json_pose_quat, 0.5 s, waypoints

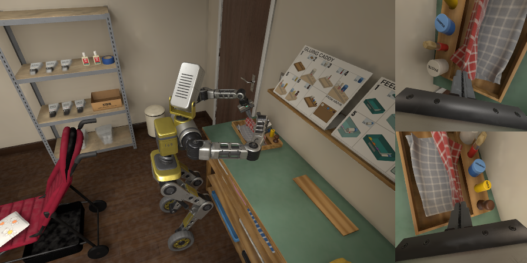R 599 -21 120, 40 36 -84, 91 -6 41, 2. L 613 200 120, 40 -13 -91, -91 6 -41, 2. Base. Camera -217 -1107 1093, 24 76 -60, 95 -30 0
{"right": {"position": [0.599, -0.021, 0.120], "rotation": [0.019, 0.671, 0.686, 0.282], "gripper": 0.002}, "left": {"position": [0.613, 0.200, 0.120], "rotation": [0.108, -0.661, 0.718, -0.188], "gripper": 0.002}, "base": [0.000, 0.000, 0.000]}

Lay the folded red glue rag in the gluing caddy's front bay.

{"right": {"position": [0.534, -0.018, 0.065], "rotation": [0.018, 0.670, 0.687, 0.281], "gripper": 0.001}, "left": {"position": [0.548, 0.203, 0.064], "rotation": [0.106, -0.661, 0.719, -0.188], "gripper": 0.001}}
